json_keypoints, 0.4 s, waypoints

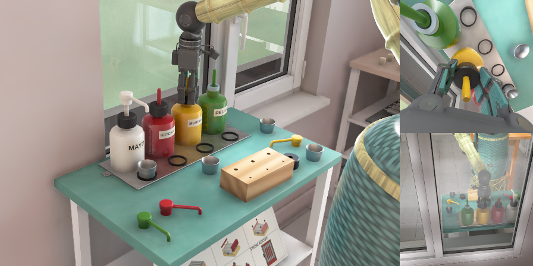R 862 -51 155, 1 1 -100, -78 63 0, 48. Camera -298 719 751, 72 -51 -46, -56 -83 5
{"arm": {"points": [860.9, -52.1, 274.9, 888.5, -72.1, 154.9, 835.4, -29.4, 154.9]}}

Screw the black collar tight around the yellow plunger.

{"arm": {"points": [862.1, -53.1, 273.1, 900.9, -67.8, 153.0, 823.1, -37.5, 153.2]}}
